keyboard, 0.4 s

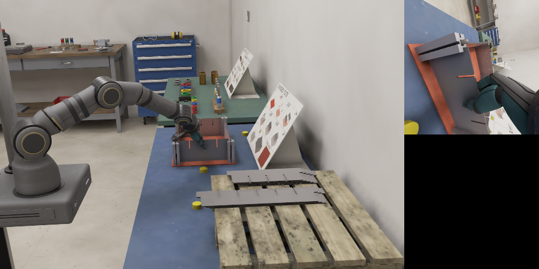R -16 585 1587, 49 87 8, -12 -3 99, 0, tips 13 34 104, 20 45 105, 5 44 105. Base. Camera 1444, -1 32 95, 100 3 0

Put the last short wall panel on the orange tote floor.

> f4 thumb -1 -16 5 index 1 9 2 middle 1 9 4
